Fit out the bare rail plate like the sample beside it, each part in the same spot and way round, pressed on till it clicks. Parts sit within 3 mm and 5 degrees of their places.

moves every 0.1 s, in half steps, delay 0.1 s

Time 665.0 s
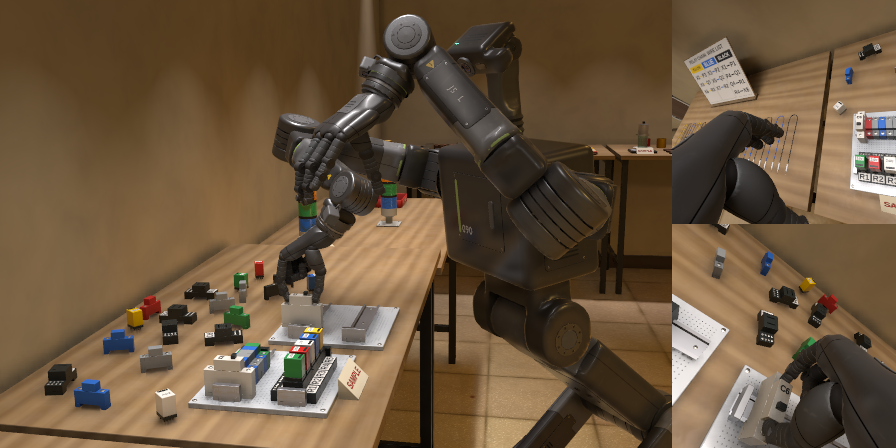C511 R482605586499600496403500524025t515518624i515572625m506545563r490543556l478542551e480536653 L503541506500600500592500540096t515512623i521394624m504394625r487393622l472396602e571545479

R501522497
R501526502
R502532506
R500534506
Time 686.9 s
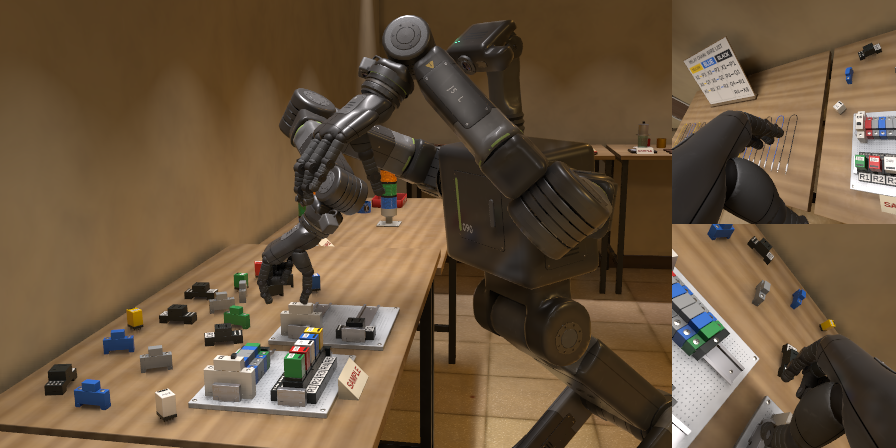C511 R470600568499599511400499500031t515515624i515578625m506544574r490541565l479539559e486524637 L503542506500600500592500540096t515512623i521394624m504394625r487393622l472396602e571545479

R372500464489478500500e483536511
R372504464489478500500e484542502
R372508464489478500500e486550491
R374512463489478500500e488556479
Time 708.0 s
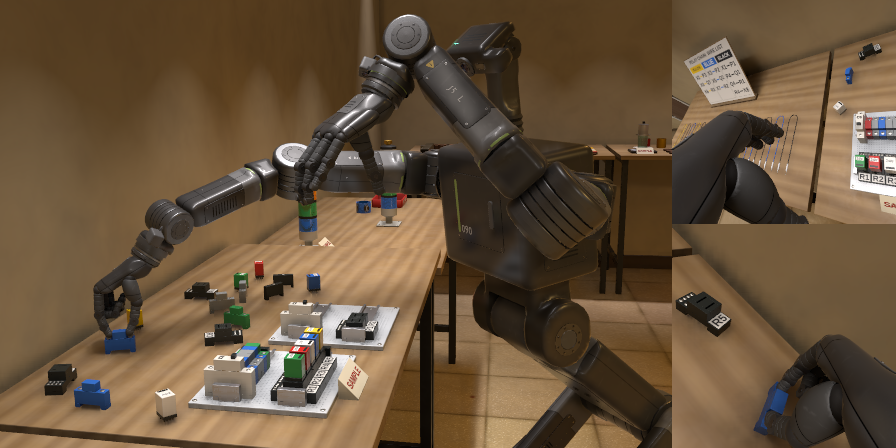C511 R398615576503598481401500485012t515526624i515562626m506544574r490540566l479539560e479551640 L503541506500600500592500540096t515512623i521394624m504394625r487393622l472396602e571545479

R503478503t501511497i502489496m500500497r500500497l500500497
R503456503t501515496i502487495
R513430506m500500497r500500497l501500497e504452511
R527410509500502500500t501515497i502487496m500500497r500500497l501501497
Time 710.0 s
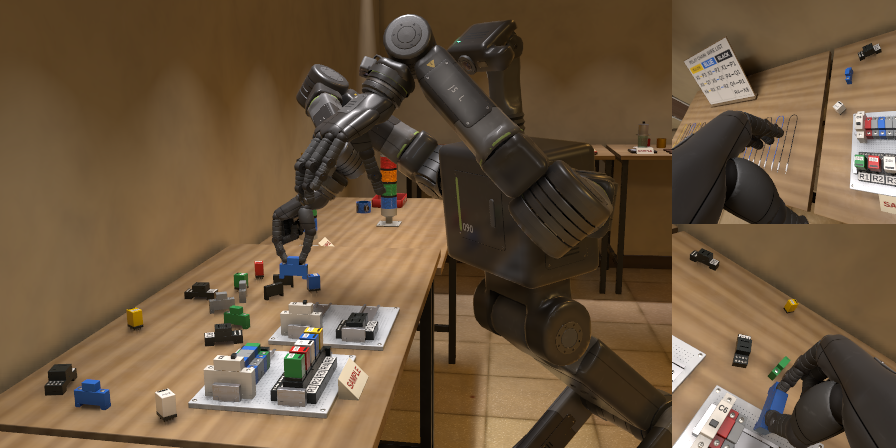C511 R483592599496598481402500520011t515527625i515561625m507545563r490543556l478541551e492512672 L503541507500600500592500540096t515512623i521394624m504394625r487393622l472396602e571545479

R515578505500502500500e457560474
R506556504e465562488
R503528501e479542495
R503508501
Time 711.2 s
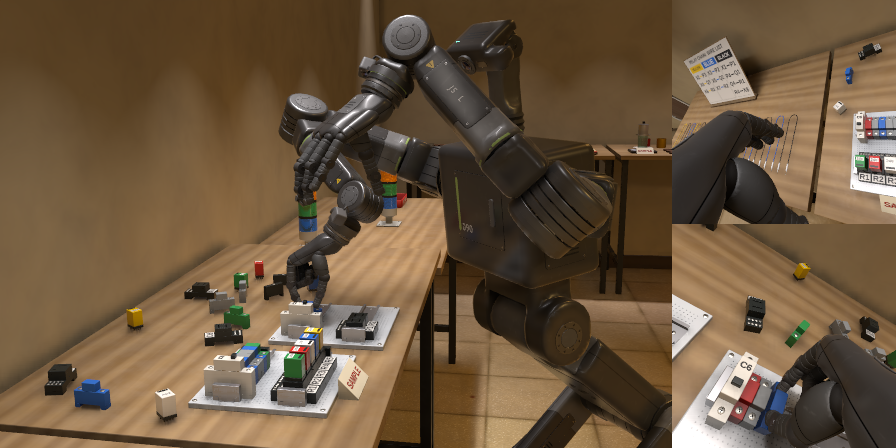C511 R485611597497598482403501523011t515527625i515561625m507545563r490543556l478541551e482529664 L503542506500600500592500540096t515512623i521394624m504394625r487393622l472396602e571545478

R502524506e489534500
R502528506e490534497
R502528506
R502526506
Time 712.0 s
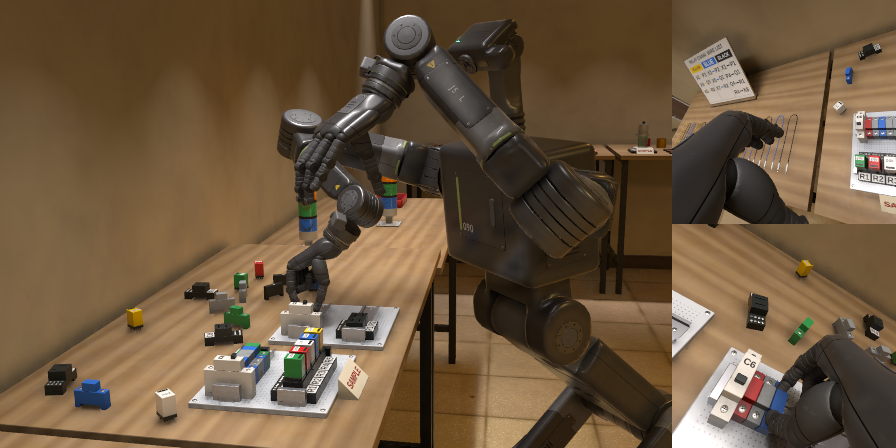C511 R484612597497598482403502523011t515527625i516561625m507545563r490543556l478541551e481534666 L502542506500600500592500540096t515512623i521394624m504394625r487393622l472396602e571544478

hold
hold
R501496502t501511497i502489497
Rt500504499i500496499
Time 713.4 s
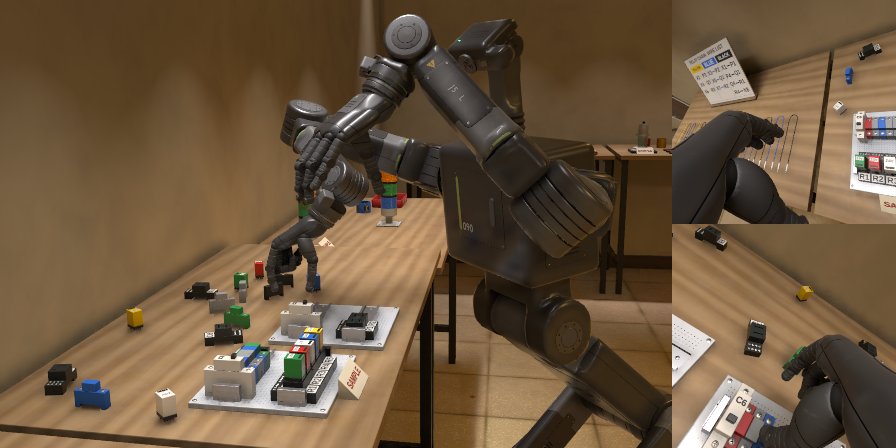C511 R473599593499599487401501512037t515511625i515581626m507545571r490541562l479539556e484528671 L503541507500600500592500540096t515512623i521394624m504394625r487393622l472396602e571544478

R391494468515468500500r500499503e496504491
R393510467513468501500r500500502l500500502e489518478
R407534472511470502500l500500502e486526475
R425550478510474503500
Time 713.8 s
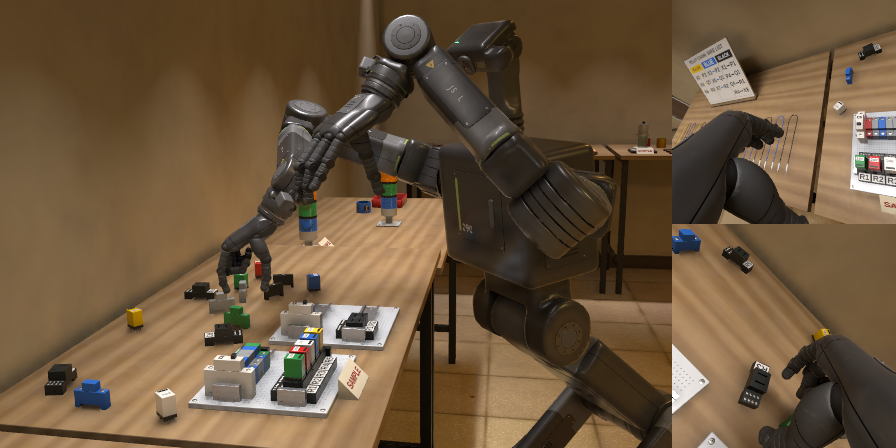C511 R451601587502600497401501490037t515511625i515582626m507544574r490540566l478539558e483531667 L503541506500600500592500540096t515512623i521394624m504394625r487393622l472396602e571545479

R456554487506484504500m500500501
R481550495503492503500
R497532499
hold
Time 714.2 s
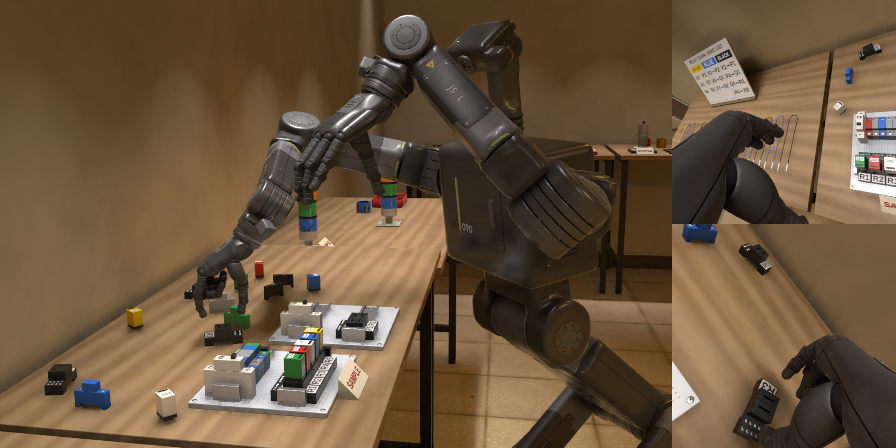C511 R445611585500600501402500482037t515511625i515582626m507544574r490540566l478539559e480536664 L503541506500600500592500540096t515512623i521394624m504394625r487393622l472396602e571544478

hold
hold
R503512501t500502500i500497500
R505526502t500504500i500495500
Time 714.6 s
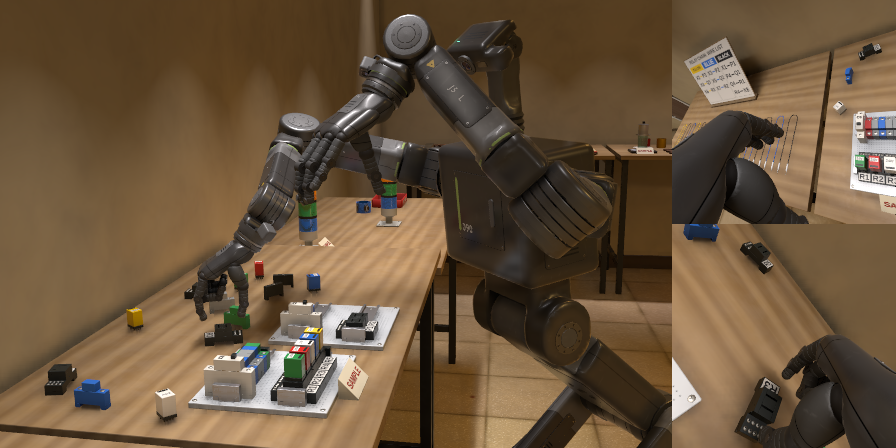C511 R445612585500600500402500482036t515511625i515581626m507544574r490540566l478539559e480537664 L503541506500600500592500540096t515512623i521394624m504394625r487393622l472396602e571544478

R503534503i500495500
R503528503t500504500i500495500
R501516502t500504500i500495500
Rt500504500i500494500
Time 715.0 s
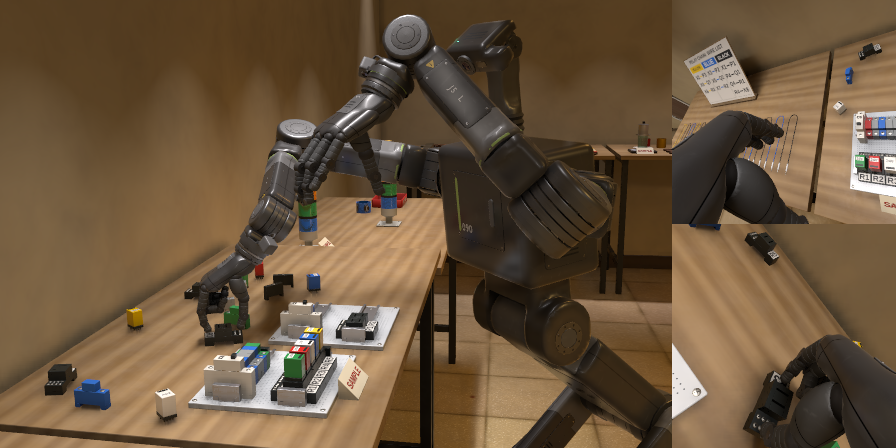C511 R445618585500600500402500482028t515516625i515574626m507544574r490540566l478539559e479540663 L503541506500600500592500540096t515512623i521394624m504394625r487393622l472396602e571544478

Rt500505500i500494500
Rt500505500i500494500
Rt500505500i500494500
Rt500505500i500494500
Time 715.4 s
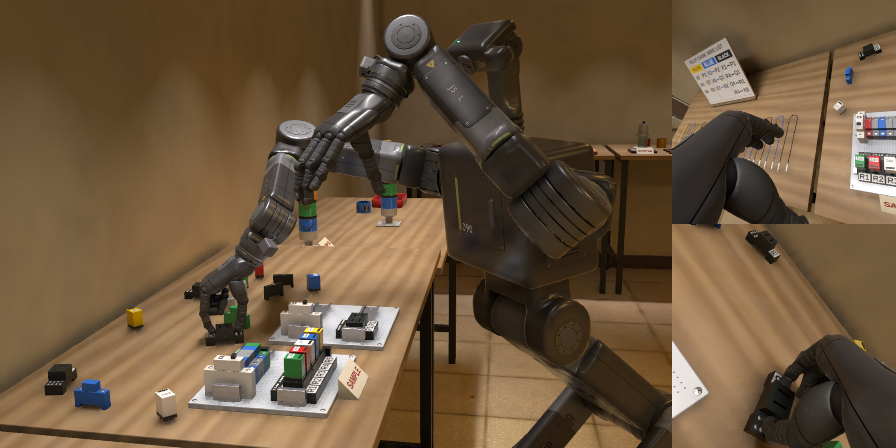C511 R445618585500600500402500482019t515521625i515567626m507544574r490540566l478539559e479540663 L503541506500600500592500540096t515512623i521394624m504394625r487393622l472396602e571544478

Rt500502500i500496500
Rt500506498i500494498m500500499r500500499
R503496501t501512497i502489496m500500497r500500497l501500498
R503480501t501516496i502486495e504482499
R505458502500498500500m500500497r500500497l501501497
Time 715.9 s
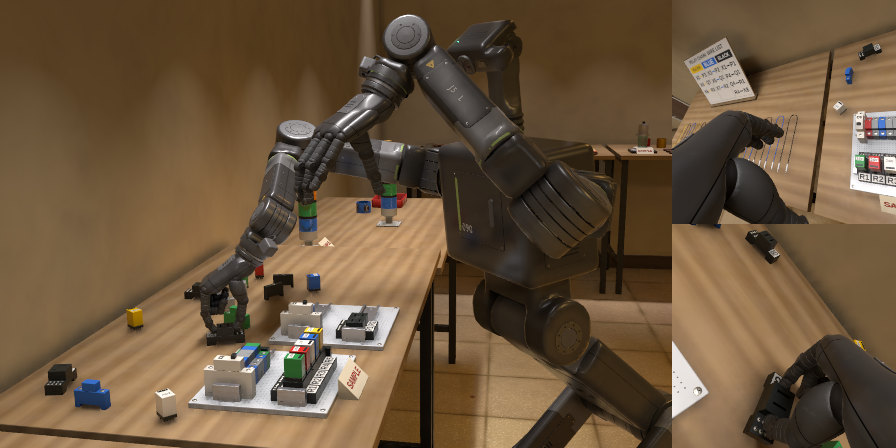C511 R445617585500600500402500482016t515523624i515565625m507544572r490540564l479539558e480539663 L503541506500600500592500540096t515512623i521394624m504394625r487393622l472396602e571544478

R512436504500486500500m500500497r500500497
R522424506500470500500m500500497r500500497l500500498
R533428507500452500500m500500497r500500497l500500498
R542440507500440500500e520480561
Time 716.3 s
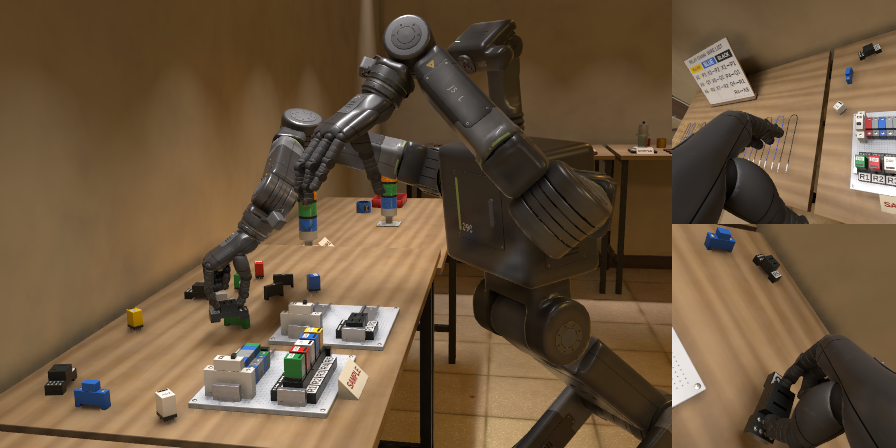C511 R449603585500600501407500463016t515523624i515565625m507544568r490540560l479540555e483533671 L503541506500600500592500540096t515512623i521394624m504394625r487393622l472396602e571544478

R547454512499434498500m500500497r500501497l500501498e520490563
R554462511499432498500e521492560
R558472512500432500500m500500497l500501498
R563476512500432500500m500500497r499501498l500501498
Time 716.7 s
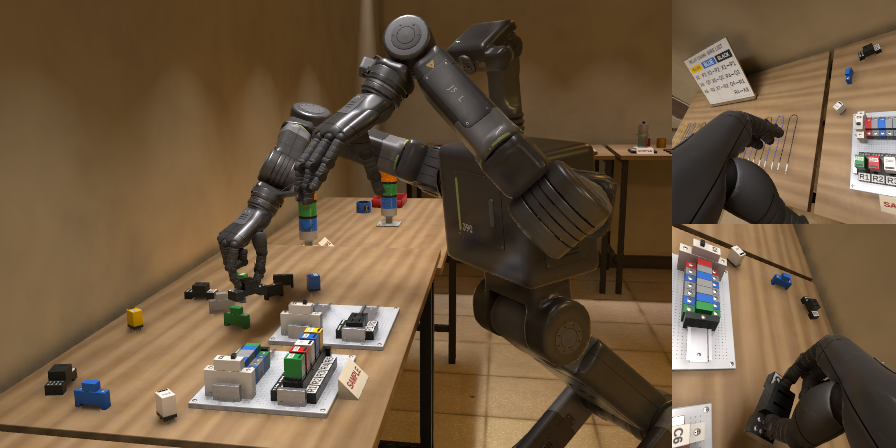C511 R460595588500600501435500424016t515523624i515565625m507544565r490541558l479541552e487531683 L503542506500600500592500540096t515512623i521394624m504394625r487393622l472396602e571545478

R563482514500432500500
R563486514499432498500
R565492513499432498500
R565494513500432500500e503522518
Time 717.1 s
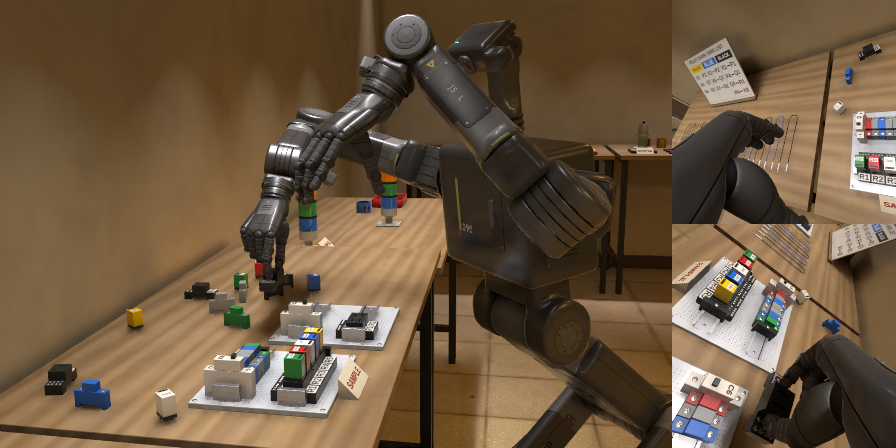C511 R473592590500600500478500402016t515523624i515565625m507544563r490542556l478542551e489535691 L503541507500600500592500540096t515512623i521394624m504394625r487393622l472396602e571545479

R566498515500432500500e501522513
R567498512500432500500e497518503
R567500512502432499500
R565496513500432500500
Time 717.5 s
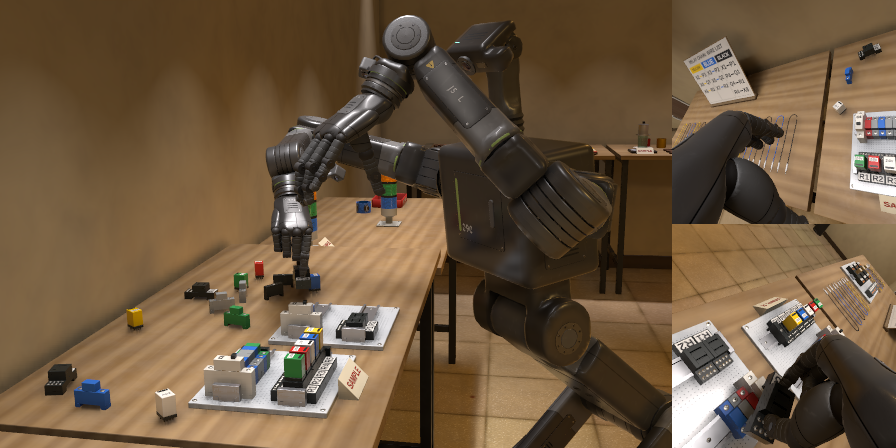C511 R487592593499600500526500403016t515523624i515565625m507544563r490542556l478542551e488539692 L503541507500600500592500540096t515512623i521394624m504394625r487393622l472396602e571545479

R565500513500432500500
R565500513500430500500
R565502513502430499500e483508468
R565506513502432499500e483506468
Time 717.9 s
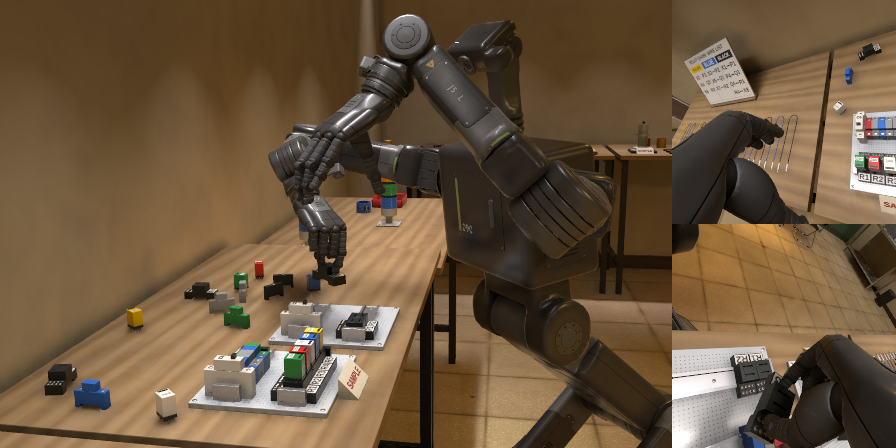C511 R500592596499600500569500428016t515523624i515565625m507544563r490542556l478542551e486543688 L503541507500600500592500540096t515512623i521394624m504394625r487393622l472396602e571544479

R561518513500434500500e482512460
R554532511499434498500e480520454
R544550509499440498500
R531564507500452500500
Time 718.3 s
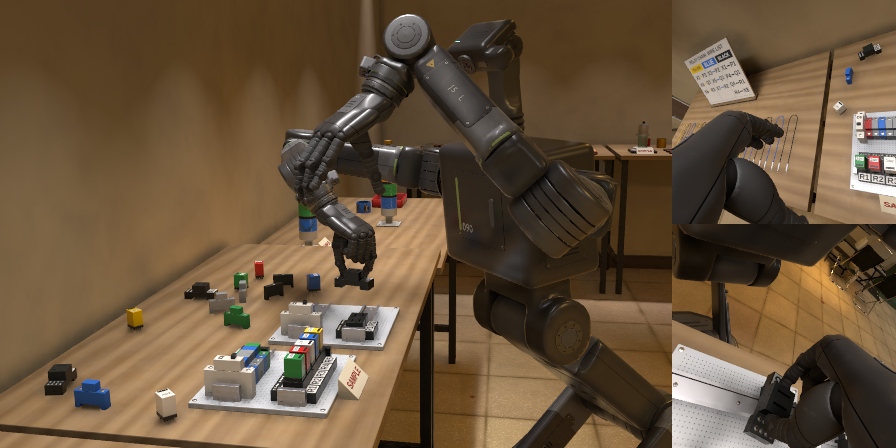C511 R511599598500600499594500466016t515523624i515565625m507544563r490542556l478542551e482546679 L503541506500600500592500540096t515512623i521394624m504394625r487393622l472396602e571544478

R517562504500472500500
R507548502500490500500
R503528503
hold
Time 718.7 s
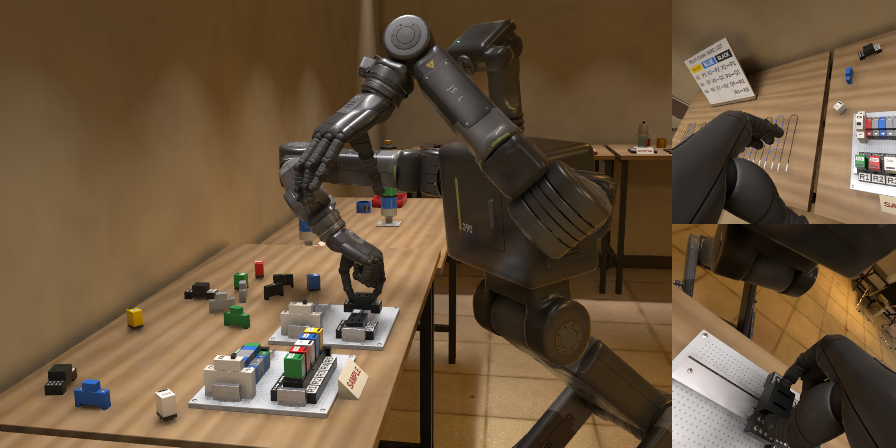C511 R513609598500600499598500479016t515523624i515565625m507544563r490542556l478542551e480552676 L503541506500600500592500540096t515512623i521394624m504394625r487393622l472396602e571544478

R501498502500500500500
hold
R499498498
R498508490
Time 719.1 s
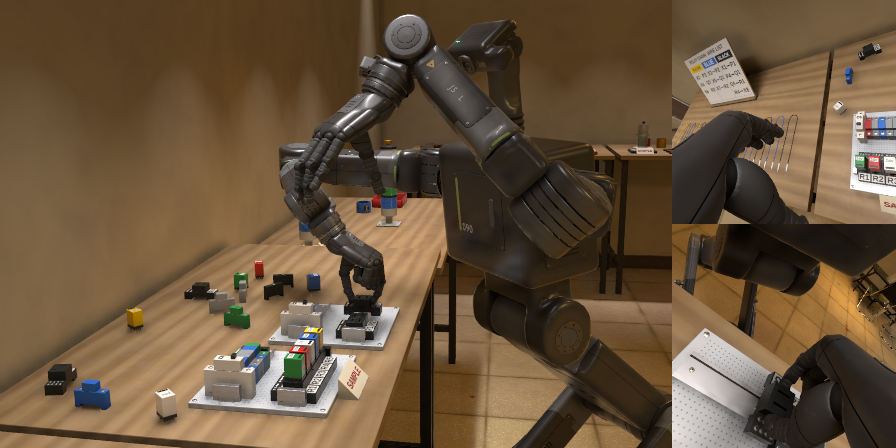C511 R513610598500600500598500479016t515523624i515565625m507544563r490542556l478542551e480553676 L503541506500600500592500540096t515512623i521394624m504394625r487393622l472396602e571544478

R498516484e495502476
R499520486
R499518492
R499522498
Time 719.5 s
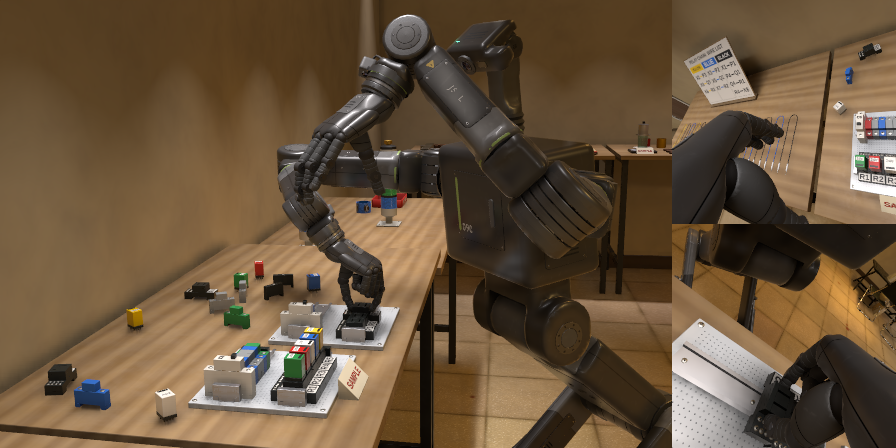C511 R512614595500600500598500479016t515523624i515565625m507544563r490542556l478542551e479554672 L503542506500600500592500540096t515512623i521394624m504394625r487393622l472396602e571544478

R500524500
R501524502
R501530502
R499530503
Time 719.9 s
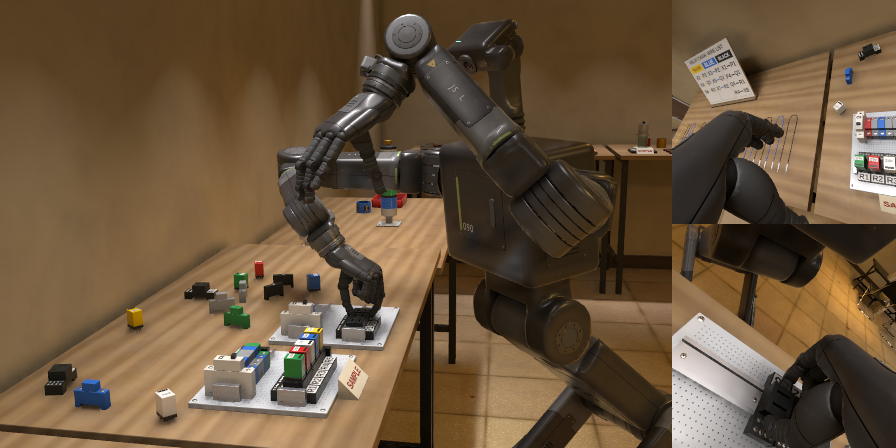C511 R512615595500600499598500479017t515522624i515564624m507544563r490542556l478542551e479555672 L503541507500600500592500540096t515512623i521394624m504394625r487393622l472396602e571544479

R499526503502500499500
R499510503
R499494503
R499492503
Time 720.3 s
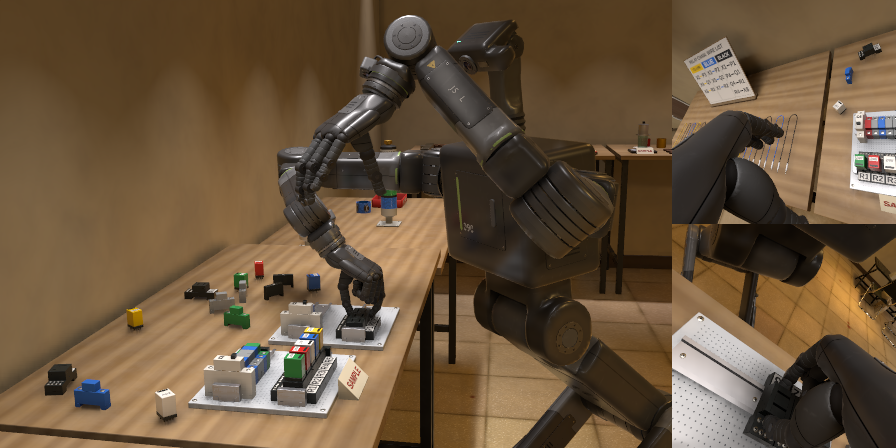C511 R512615595500600500598500479016t515523624i515564625m507544563r490542556l478542551e479555671 L503542506500600500592500540096t515512623i521394624m504394625r487393622l472396602e571545478

R501492502
hold
Rt501514497i503485496m500501500r500501500
Rt501510498i502489497
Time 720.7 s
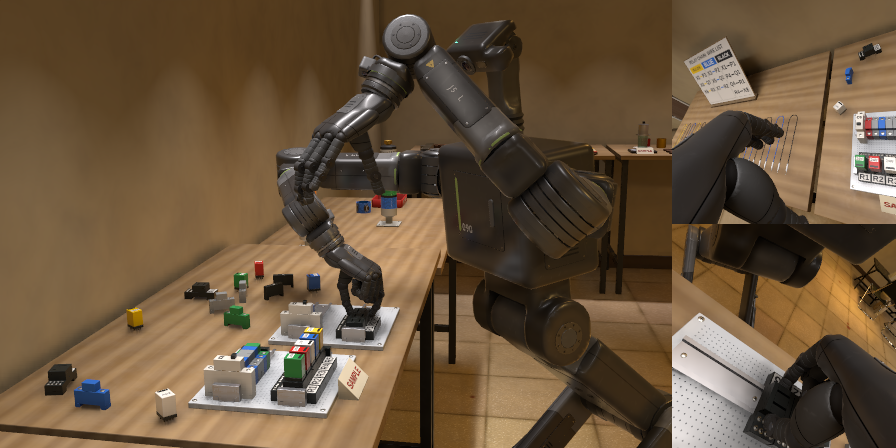C511 R512615595500600500598500479017t515523624i516565625m507545563r490543556l478542551e479555672 L503541506500600500592500540096t515512623i521394624m504394625r487393622l472396602e571544478

Rt500504499i500496499
R503496501t500499500i499501500m500499500r500499500
R503498501t500499500i500501500
Rt500499500i500502500
R501498502t500498500i500503500
R501490502t500495500i500507500m500500502r500500501l500499501e500490500
R499474503t500493500i500510500m500500506r500498503l501497503e501482502
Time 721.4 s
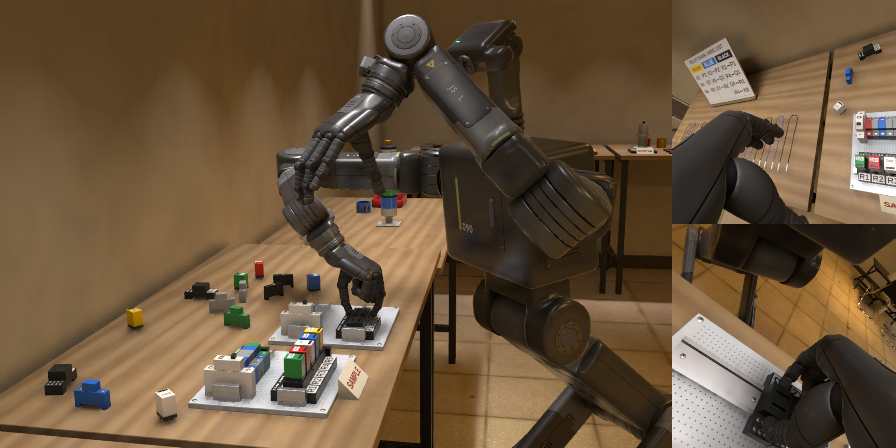C511 R512614595500600500598500479023t515519624i515570625m507544563r490541556l478541551e479554672 L503541506500600500592500540096t515512623i521394624m504394625r487393622l472396602e571544478

R495458509500502500500t500496500r500499506l501498505e504478509
R473450525500510500500m499500506e511478539
R450448548500522500500m499500505r500500503l500500502e521480565
R429466566500538500500m500500504r500500502l500500502e533492596
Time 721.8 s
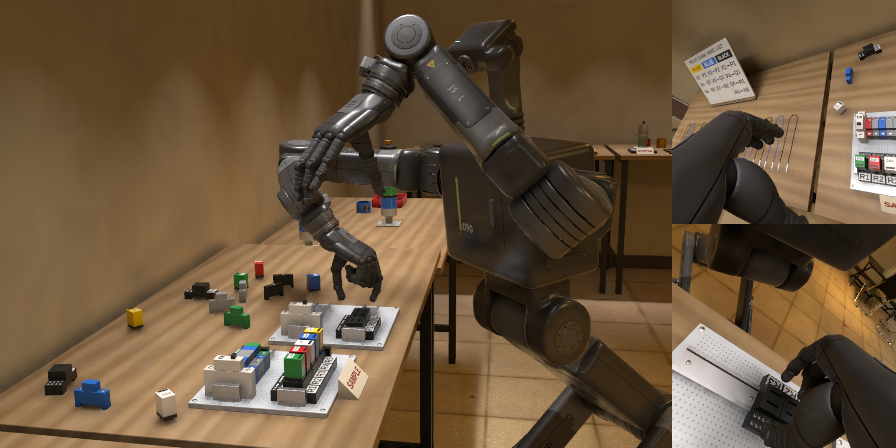C511 R507605599500600500596500471031t515515624i515578625m506544571r490540562l479539556e481550679 L503541506500600500592500540096t515512623i521394624m504394625r487393622l472396602e571544478

R415484578500552500500m500500503r500500502e545502609
R409496585500558500500r500500502l500500502e554504606
R408498583500560500500r500500502
R408498583502560499500r500500502l501500502
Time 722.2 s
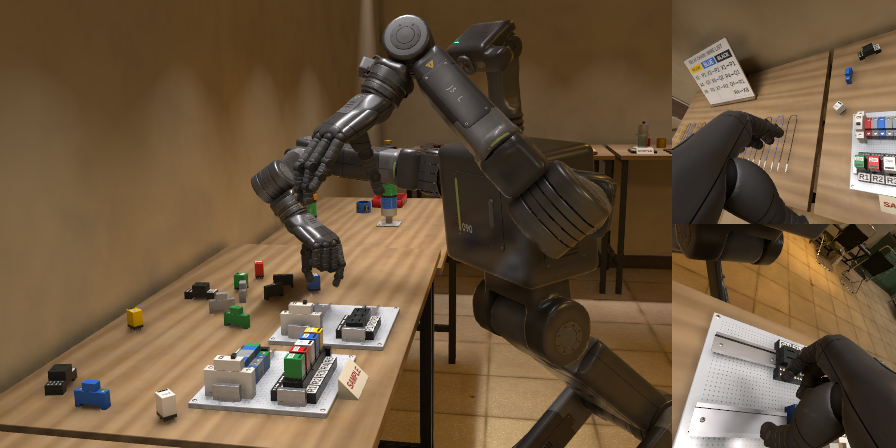C511 R488603616500600499577499436031t515515624i515578625m506544574r490540565l478539558e492550701 L503541507500600500592500540096t515512623i521394624m504394625r487393622l472396602e572544479

R410502583503560501500
R407498581501560502500
R408500583501560502500
R408504583500560500500
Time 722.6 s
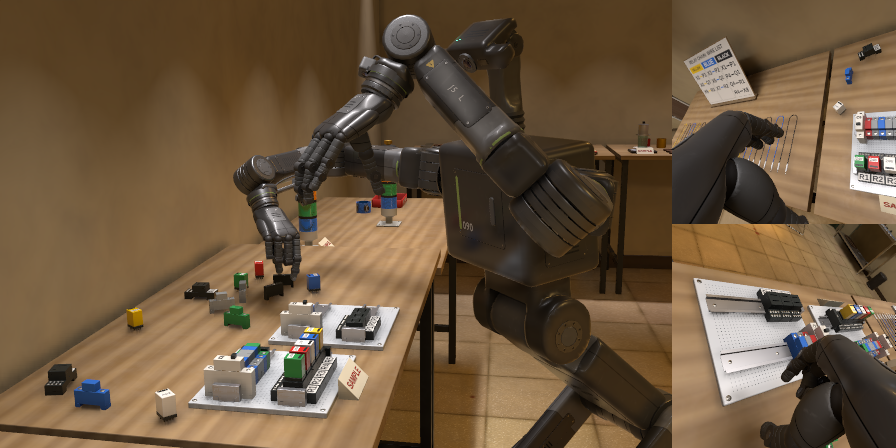C511 R468603633500600500543500409031t515515624i515578625m506544574r490540566l479539560e502553714 L503541507500600500592500540096t515512623i521394624m504394625r487393622l472396602e572544478

R411506580500556500500
R420508574503546501500
R429512564503534501500
R449518546501518502500e495498498
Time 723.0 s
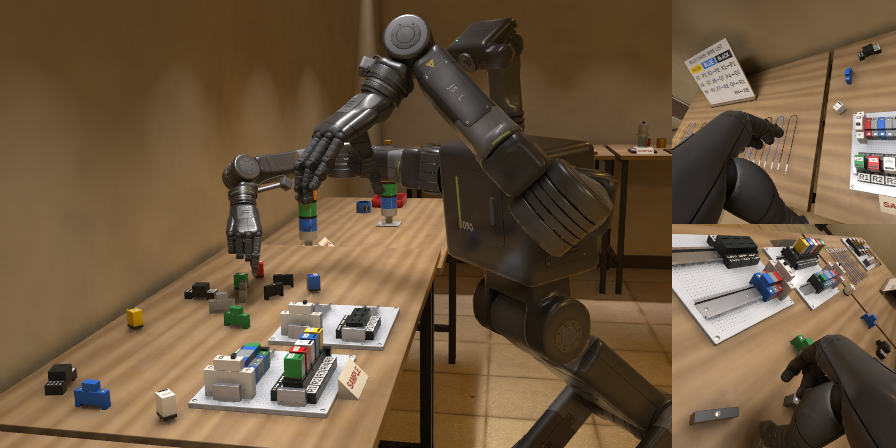C511 R450606649501600500510500400031t515515624i515578625m506544574r490540566l479539560e506554718 L503541507500600500592500540096t515512623i521394624m504394625r487393622l472396602e572544478

R468520528
R485510512
hold
hold
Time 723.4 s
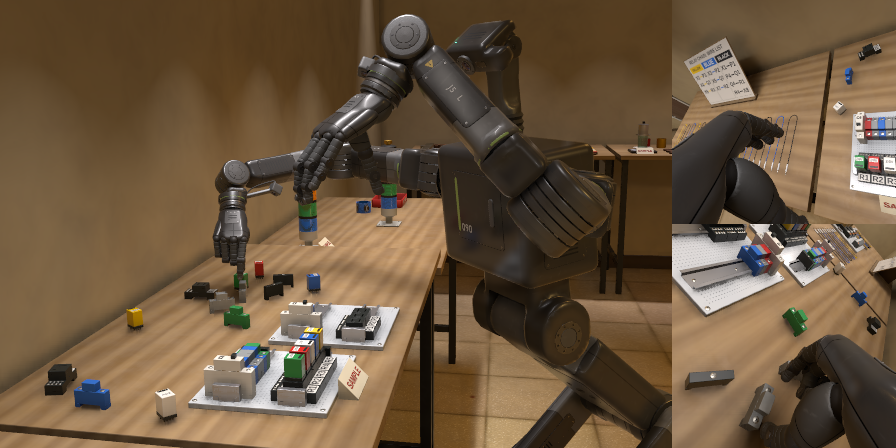C511 R446609653500600500507500400031t515515624i515578625m506544574r490540566l479539560e506554717 L503541507500600500592500540096t515512623i521394624m504394625r487393622l472396602e571544479

R504498499
hold
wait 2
R503496497
hold
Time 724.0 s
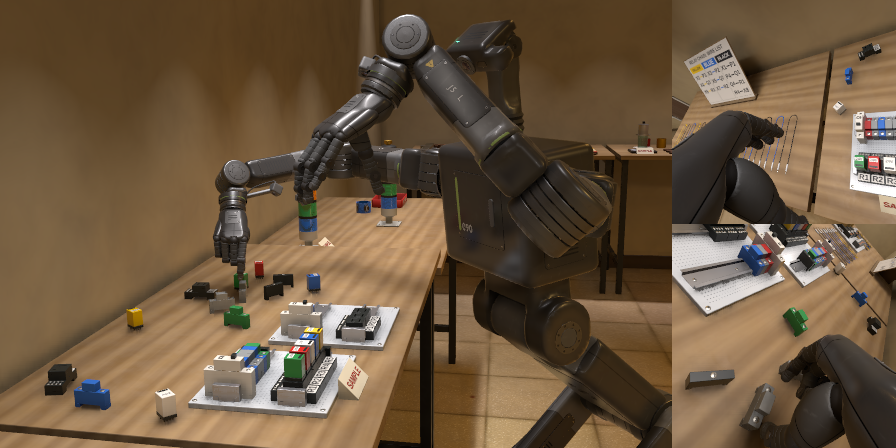C511 R446609653500600500507500400031t515515624i515578625m506544574r490540566l479539560e506554717 L503541507500600500592500540096t515512623i521394624m504394625r487393622l472396602e571544478

hold
hold
R502510499t500505500i500495500
R504524500500502500500
R504530500t500505500i500495500
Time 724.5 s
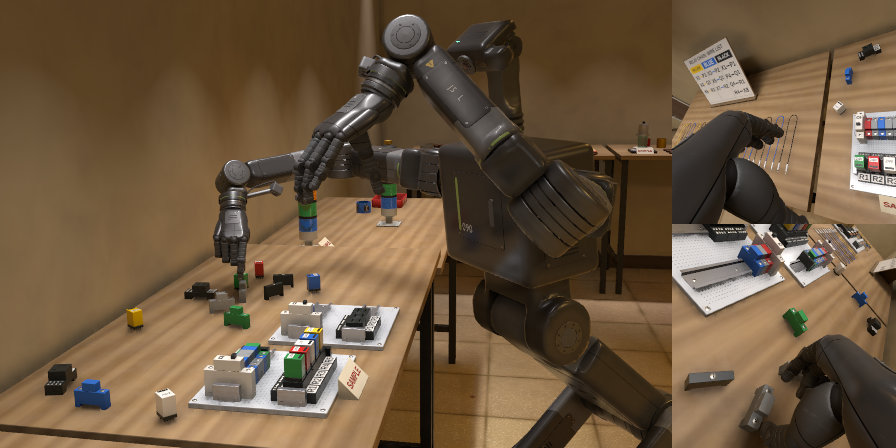C511 R446610653500600500507500400027t515517624i515575625m506544574r490540566l479539560e506555717 L503541507500600500592500540096t515512623i521394624m504394625r487393622l472396602e571544478

R504524500t500504500i500495500
R502514499t500504500i500495500
Rt500504500i500495500
Rt500504500i500495500
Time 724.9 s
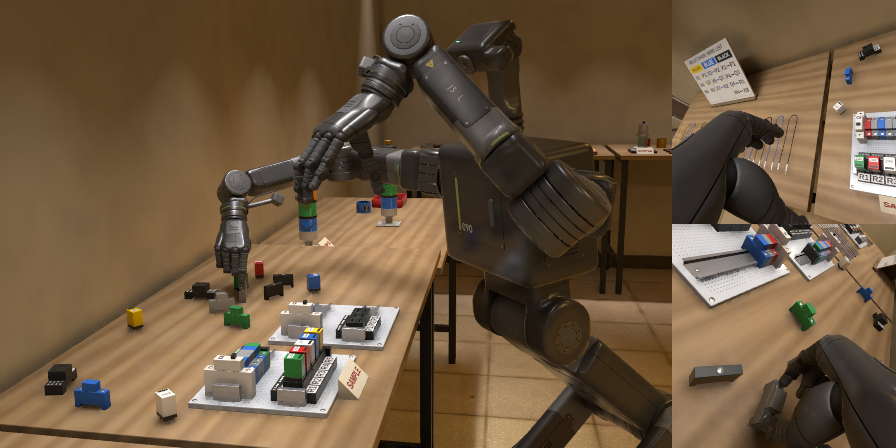C511 R446615653500600500506500400019t515522624i515570625m506544574r490540566l479539560e506556717 L503541507500600500592500540096t515512623i521394624m504394625r487393622l472396602e571544478

Rt500504500i500495500
Rt500504500i500495500
Rt500504500i500495500
Rt500505500i501495500
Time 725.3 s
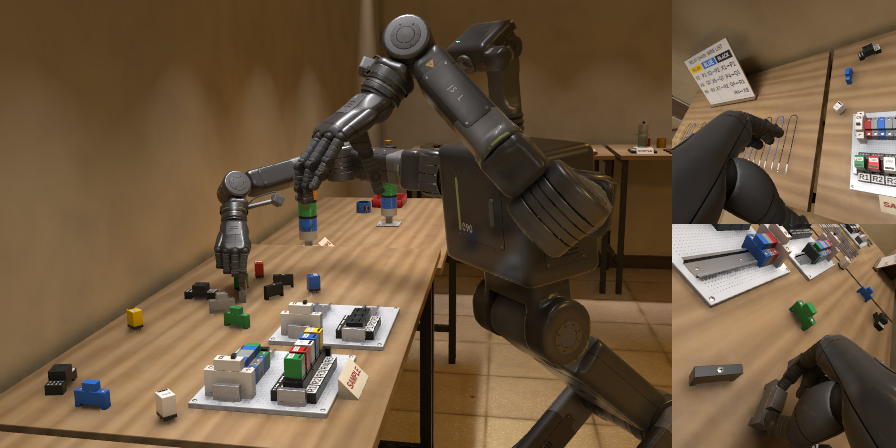C511 R446615653500600500506500400012t515527625i515564626m506544574r490540566l479539560e506556717 L503541507500600500592500540096t515512623i521394624m504394625r487393622l472396602e571544478

Rt500503499i500496499
R502494499t500508498i501491497m500500498r500500498l500500498
R504478499t501514496i502487495m500500497r500500497l500500497
R506460493500502500500t501515496i502487496m500500497r500500497l501500497
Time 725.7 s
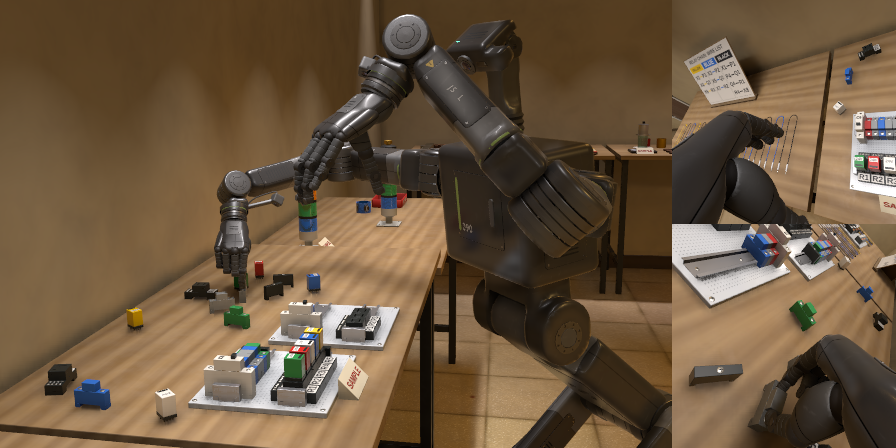C511 R446614653500600500506500400010t515527624i515562625m506544573r490540565l479539558e506555717 L503541507500600500592500540096t515512623i521394624m504394625r487393622l472396602e571545478

R521448477500516500500t501516496i502487496m500500497r500500497l501501497
R535448458500534500500m500500497r500500497
R544458448502552499500i502486496m500500497r500500497l500500498
R546472448502564499500m500500497r500500497l500500498
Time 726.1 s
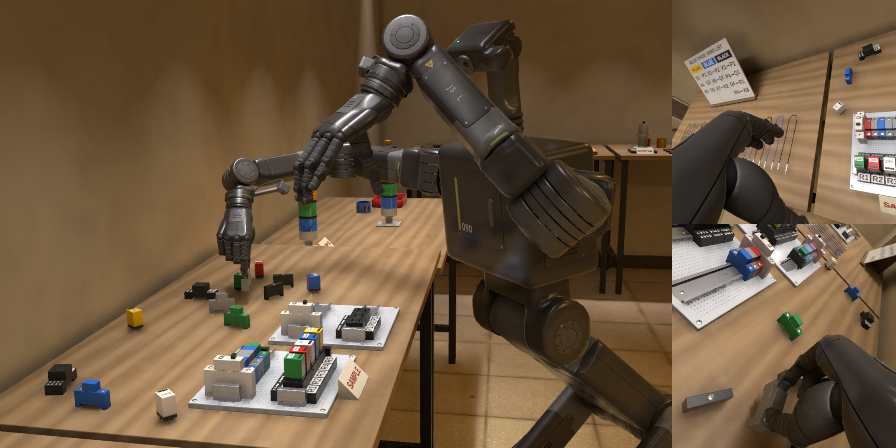C511 R451605647500600500490500400009t515529624i515562625m506544569r490540561l479540555e510554721 L503541507500600500592500540096t515512623i521394624m504394625r487393622l472396602e571544478

R547482445500568500500
R546488443498568501500m500500497r500501497l500501498
R546492443498566501500
R546494443500566500500m500500497e476488483
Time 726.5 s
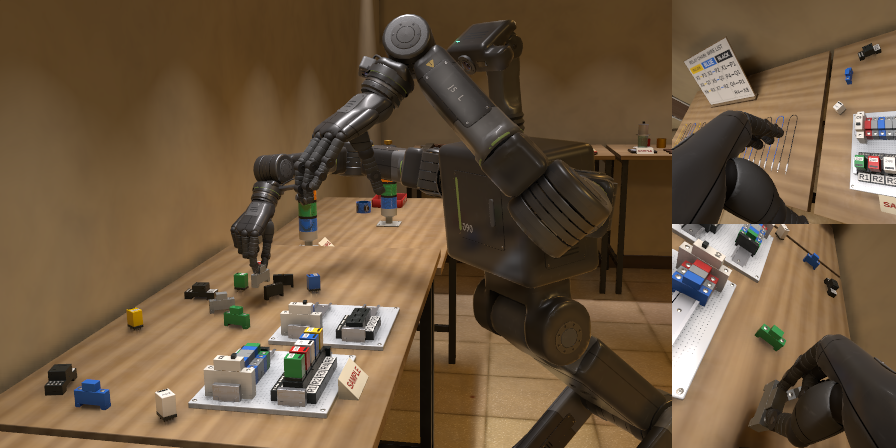C511 R460602636500600501446501416009t515529624i515562626m506544566r490541558l479540552e513554722 L503541507500600500592500540096t515512623i521394624m504394625r487393622l472396602e571544479

R546494443500568500500r499501499l500501499e457478467
R546496443500570500500
R546498443498572501500m500501499r500501499l500501499
R546498441498572501500
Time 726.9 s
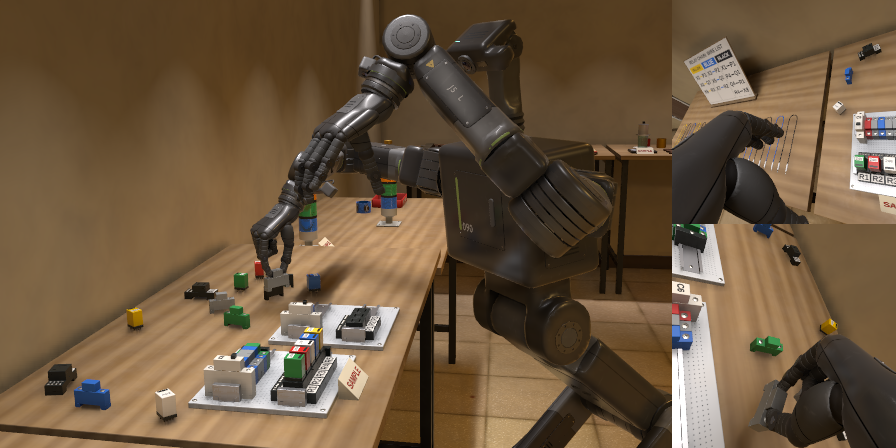C511 R470602624500600501413501451009t515529624i515562626m507544564r490542557l478541551e501549713 L503541507500600500592500540096t515512623i521394624m504394625r487393622l472396602e571545479

R546498441498570501500
R548500442500570500500e414468357
R550504442500566500500e427472346
R549508440500560500500e444474346
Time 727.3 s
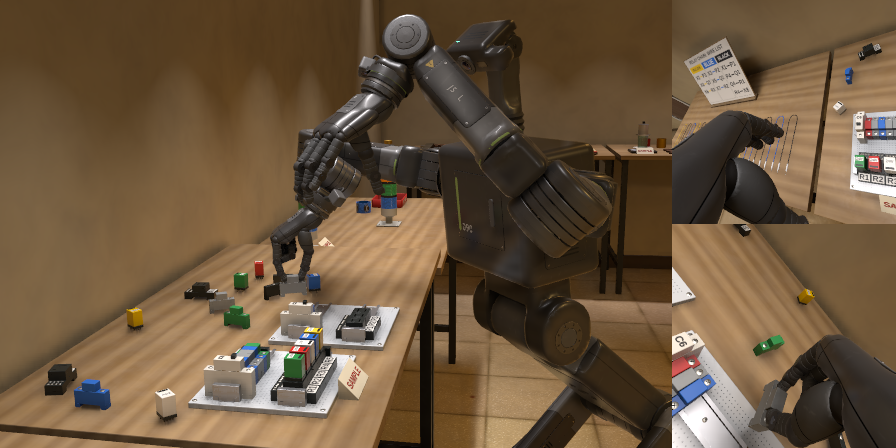C511 R479602612500600500400500498010t515529624i515562626m507545563r490542556l478542551e484544685 L503541507500600500592500540096t515512623i521394624m504394625r487393622l472396602e571544479

R540518454500540500500e467478384
R524524473502518499500e487482428
R512520491e495488472
Re499494492
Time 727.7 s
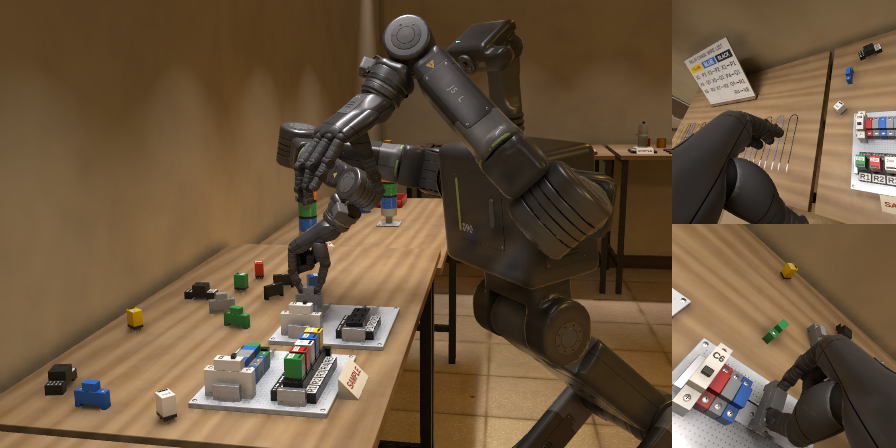C511 R486606604500600501402499522010t515529624i515562626m507545563r490542556l478542551e480540668 L503542506500600500592500540096t515512623i521394624m504394625r487393622l472396602e571545478

hold
hold
hold
hold
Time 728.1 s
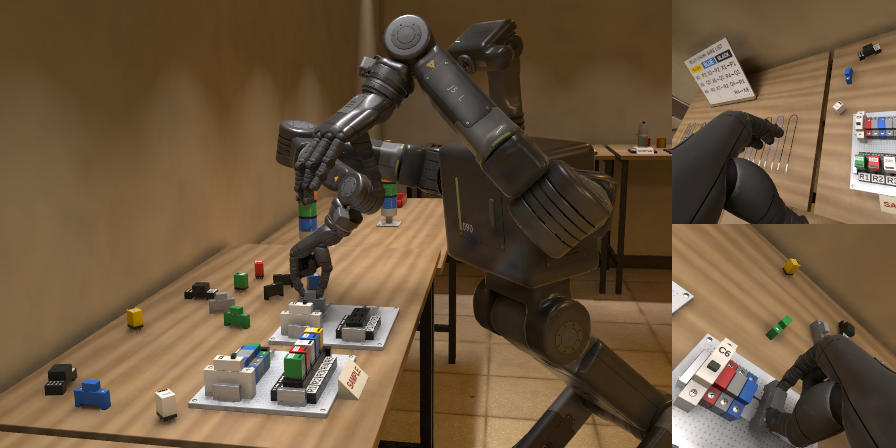C511 R486607604500600500402500522010t515529624i515562626m507545563r490542556l478542551e480540668 L503542506500600500592500540096t515512623i521394624m504394625r487393622l472396602e571544478

R501498502
R500498504
hold
hold
